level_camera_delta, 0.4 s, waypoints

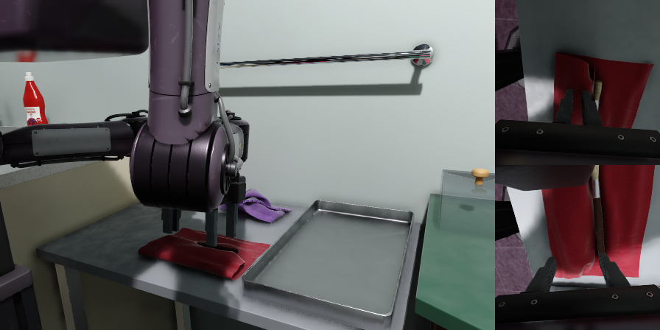R -67 325 699, -8 98 -15, 46 17 87, 64. L -183 326 758, -8 99 -15, 47 17 87, 13. Base. Camera 1104, -1 25 97, 100 4 0

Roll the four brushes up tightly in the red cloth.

R527502493512500493469 L482502517511500493523 B501501500
